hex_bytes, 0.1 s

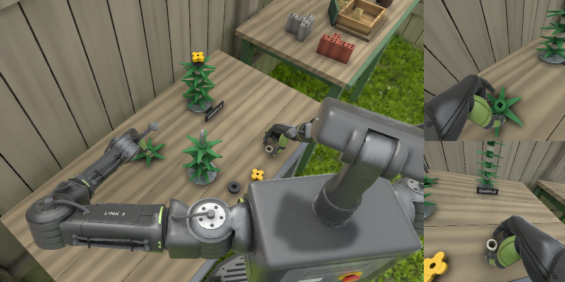R 231 946 685, -37 91 -17, -41 0 91, 25, tips 15 19 124, 15 74 125, 6 43 75, -10 40 66, -21 39 59. L -208 924 663, 33 92 21, 56 -1 -83, 38, tips 15 -11 125, 15 -84 126, 6 -44 74, -10 -40 66, -21 -39 60. Base. Camera 1730, 2 80 60, 100 -2 0

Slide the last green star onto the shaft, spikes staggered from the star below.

7F780181D800800800CD88018138007FA7F28008008007F28008008008008008008008008008008008009A2800800800800800800800800800800800800800800800800800800
